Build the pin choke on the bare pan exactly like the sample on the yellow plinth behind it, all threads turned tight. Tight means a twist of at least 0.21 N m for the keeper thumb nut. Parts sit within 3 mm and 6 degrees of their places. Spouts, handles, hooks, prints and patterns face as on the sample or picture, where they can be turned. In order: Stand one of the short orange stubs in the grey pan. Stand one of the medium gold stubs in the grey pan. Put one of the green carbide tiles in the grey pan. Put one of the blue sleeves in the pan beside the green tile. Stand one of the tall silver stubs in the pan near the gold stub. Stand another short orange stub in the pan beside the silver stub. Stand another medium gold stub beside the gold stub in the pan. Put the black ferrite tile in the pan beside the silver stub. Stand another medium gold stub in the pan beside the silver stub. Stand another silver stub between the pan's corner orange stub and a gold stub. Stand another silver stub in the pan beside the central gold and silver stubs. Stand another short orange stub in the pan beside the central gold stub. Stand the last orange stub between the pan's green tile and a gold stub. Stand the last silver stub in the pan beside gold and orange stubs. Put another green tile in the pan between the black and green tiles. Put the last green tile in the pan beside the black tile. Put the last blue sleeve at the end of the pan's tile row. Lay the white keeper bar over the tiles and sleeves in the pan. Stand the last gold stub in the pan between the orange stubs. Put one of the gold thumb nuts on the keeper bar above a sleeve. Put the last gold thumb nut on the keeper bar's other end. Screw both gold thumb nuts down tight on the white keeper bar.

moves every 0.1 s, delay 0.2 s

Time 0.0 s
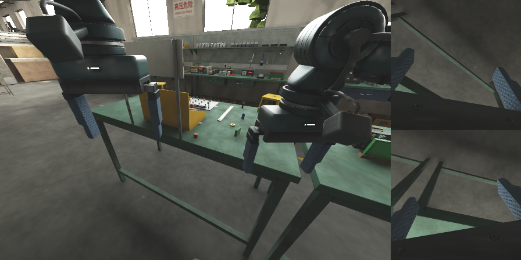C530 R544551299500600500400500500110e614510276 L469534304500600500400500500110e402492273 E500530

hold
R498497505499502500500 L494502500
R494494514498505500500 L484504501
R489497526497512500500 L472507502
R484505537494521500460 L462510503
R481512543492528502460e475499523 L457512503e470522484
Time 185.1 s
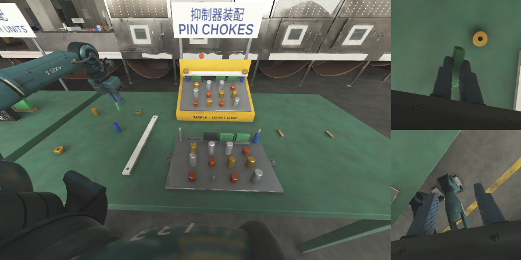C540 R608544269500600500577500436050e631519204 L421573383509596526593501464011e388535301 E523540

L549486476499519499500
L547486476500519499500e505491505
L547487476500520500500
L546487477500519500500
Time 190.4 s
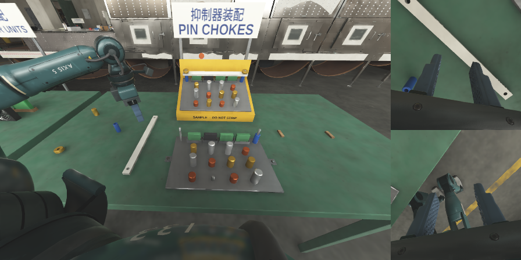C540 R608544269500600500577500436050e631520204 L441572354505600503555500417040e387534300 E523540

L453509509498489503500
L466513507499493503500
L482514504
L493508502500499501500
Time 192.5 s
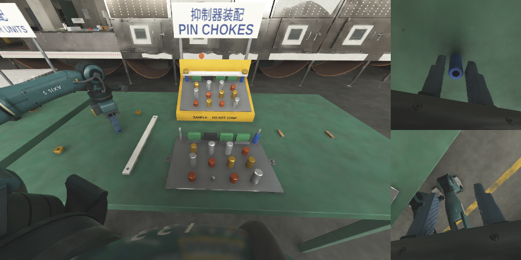C540 R608544269500600500577500436050e631519204 L419588358500600499569499427019e383540294 E523540

hold
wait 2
L505490499
L511480498500501500500
L525478494500503500500
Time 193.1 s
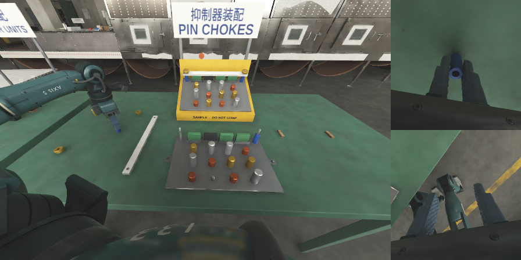C540 R608544269500600500577500436050e631520204 L419588358500600499569499427017e383540294 E523540

L538480491500504500500
L545482489500505500500e512486517
L548485489500505500500e515481519
L549486489500506500500e517481520
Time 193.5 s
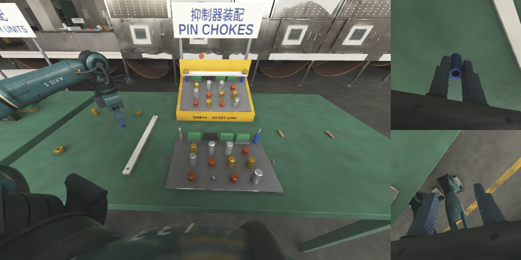C540 R608544269500600500577500436050e631520204 L435578355500600500564499423017e387536299 E523540

L549487488500506500500e520484522
L549487488500506499500e522484522
R500500500 L549487488500506499500e525482522
L549487489500506500500e527481521
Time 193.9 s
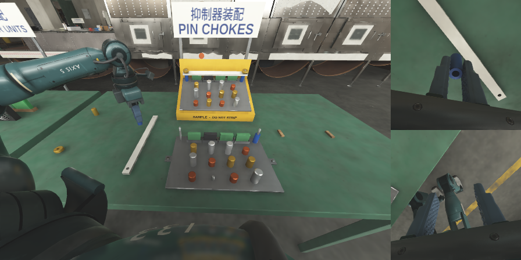C540 R608544269500600500577500436050e631519204 L454572350500600500558500419017e395528309 E523540

L549488489500506500500
L547489489500505499500
L543493490500504499500
L532501493
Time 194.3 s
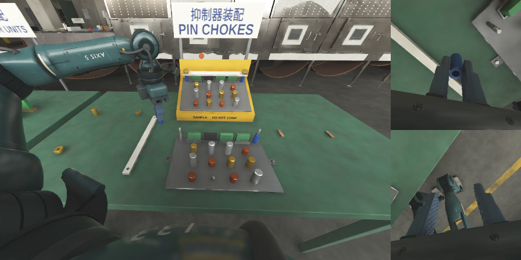C540 R608544269500600500577500436050e631519204 L476566345500600500550500414017e409520318 E523540

L519508496500501500500
L508507499
L502503500
hold
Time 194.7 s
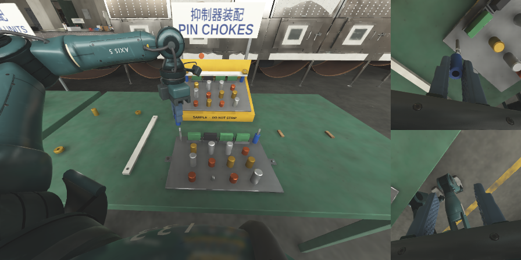C540 R608544269500600500577500436050e631519204 L488567343500600500547500412017e417518322 E523540

hold
hold
L499502499501500500500
L499504499
L499505499
